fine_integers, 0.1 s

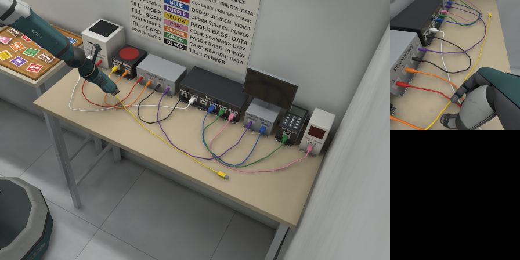R 470 490 934, -25 57 -78, 90 -16 -40, 14, tips 15 27 124, 15 68 125, 6 43 74. Base. Camera 1270 -465 2039, -27 62 -74, 88 46 6
47025,49000,93425,-19868,-14770,-1969,1387,1509,2651,12434,1546,6774,12537,619,4301,7392,0,0,0

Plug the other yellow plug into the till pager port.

47050,49008,93401,-19858,-14769,-1958,1380,1446,2565,12414,1523,6778,12525,610,4313,7417,6071,5,12
